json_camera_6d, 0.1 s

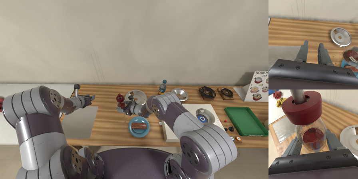R -94 123 809, -73 -5 69, 57 -60 56, 69. L -301 51 750, 13 -15 98, 98 14 -10, 31. Base. Head 0 49. Camera 890, 0 -66 -75
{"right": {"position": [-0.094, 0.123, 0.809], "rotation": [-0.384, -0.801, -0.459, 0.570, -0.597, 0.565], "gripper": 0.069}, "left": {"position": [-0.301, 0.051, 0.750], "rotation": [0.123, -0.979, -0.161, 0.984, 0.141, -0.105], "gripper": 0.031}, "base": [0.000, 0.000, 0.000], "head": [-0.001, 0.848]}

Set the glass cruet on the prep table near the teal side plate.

{"right": {"position": [-0.093, 0.122, 0.809], "rotation": [-0.381, -0.802, -0.461, 0.570, -0.596, 0.566], "gripper": 0.059}, "left": {"position": [-0.300, 0.051, 0.751], "rotation": [0.124, -0.979, -0.160, 0.984, 0.141, -0.104], "gripper": 0.031}, "base": [0.000, 0.015, 0.000], "head": [-0.002, 0.848]}
